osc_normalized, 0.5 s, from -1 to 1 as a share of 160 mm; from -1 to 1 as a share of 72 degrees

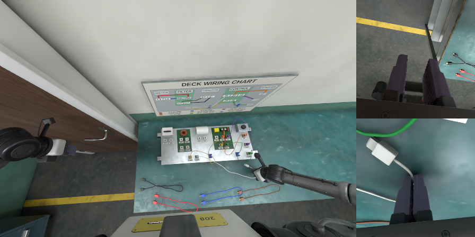R 139 -492 17, 0 0 -100, 35 -94 0, 1. L 300 450 337, 0 0 -100, 0 -100 0, 24. Base. Head -4 69. Camera 216 -4 851, 36 -2 -93, -6 -100 0

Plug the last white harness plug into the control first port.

[-0.104, -0.043, -0.019, 0.001, -0.001, 0.210, 1.00, 0.000, 0.000, 0.000, 0.000, 0.000, 0.000, 0.49, 0.000, 0.000, 0.000, 0.000, 0.000]
